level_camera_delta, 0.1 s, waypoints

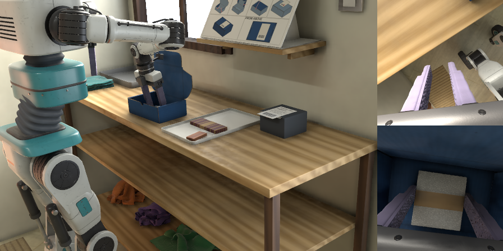R -159 526 1730, 16 98 14, 63 1 -78, 90. L -427 383 1850, -2 100 -2, 19 -1 -98, 32. Base. Camera 1350, -2 33 94, 100 6 0

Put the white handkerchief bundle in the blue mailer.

R500506500500500501512 L500500500 B500500500
